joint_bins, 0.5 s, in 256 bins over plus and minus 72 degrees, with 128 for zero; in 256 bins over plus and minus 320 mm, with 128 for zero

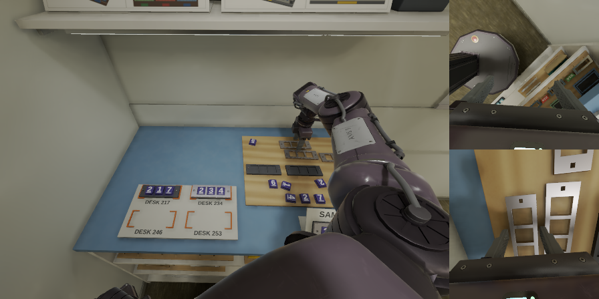R joints 83 57 -128 27 -60 32 18, 440 -701 30, 1 -7 -100, -80 59 -5, 57. L joints -33 9 -19 138 -39 -106 -27, 240 122 30, 7 9 -99, 99 7 7, 110. Torso joints 710. Base. Head -34 46. Camera 119 -47 642, 57 -39 -72, -57 -82 0

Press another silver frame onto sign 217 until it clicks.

126 126 127 125 129 131 129 21 129 128 128 128 128 127 128 255 128 128 128 128 128 128
